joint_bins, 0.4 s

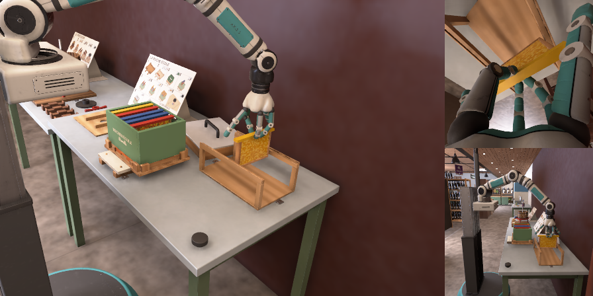R joints 26 62 70 0 48 65, 651 -288 210, 0 0 -100, -1 -100 0, 20, tips 0 -17 147, 107 -35 134, 10 15 147, -10 15 147, -104 -34 136. Torso joints 886. Base. Camera -189 -1037 718, 60 65 -46, 75 -65 6

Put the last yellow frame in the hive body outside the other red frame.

123 96 162 128 125 133 9 128 128 128 128 128 128 128 128 128 128 128 128 128 128 128 128 128 128 128
